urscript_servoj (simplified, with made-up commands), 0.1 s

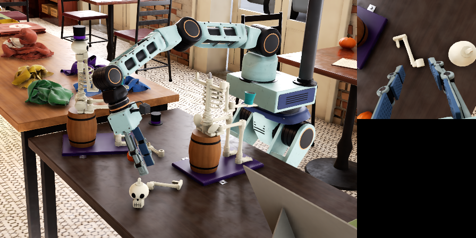R joints 4 78 37 37 -16 83 -118, 642 167 80, -28 31 -91, 75 66 -1, 54. Torso joints 310. Base. Camera 1372 1299 741, -56 -75 -36, -81 58 4
servoj([0.0771, 1.3578, 0.6540, 0.6504, -0.2796, 1.4547, -2.0528])
rq_move(156)
set_torso([0.310])
set_base([0.000, 0.000, 0.0000])

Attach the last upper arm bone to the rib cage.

servoj([0.0784, 1.3579, 0.6514, 0.6598, -0.2818, 1.4390, -2.0528])
set_base([0.000, 0.000, -0.0001])
